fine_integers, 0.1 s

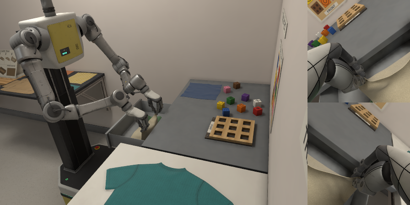R 600 -76 784, 5 0 -100, 100 4 5, 0, tips 18 47 133, 26 58 136, 6 58 135, -11 53 131. L 601 114 784, 5 0 -100, -100 4 -5, 0, tips 18 -47 133, 25 -59 136, 7 -58 135, -11 -54 131. Base. Camera 1180 -1021 1528, -41 78 -47, 91 41 -11
59997,-7622,78395,21540,22406,561,0,1815,4731,13256,2598,5825,13555,609,5807,13451,-1097,5312,13097,60098,11383,78365,-21550,22348,-634,0,1813,-4728,13271,2514,-5938,13587,655,-5811,13473,-1140,-5367,13108,0,0,0

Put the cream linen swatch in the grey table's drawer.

58782,-7611,77505,21533,22412,559,0,1911,5911,12755,2334,4790,13141,598,5427,13270,-1100,5390,13090,58782,11490,77471,-21549,22353,-633,0,1911,-5921,12775,2298,-4912,13174,634,-5416,13280,-1141,-5363,13109,0,-10,-4
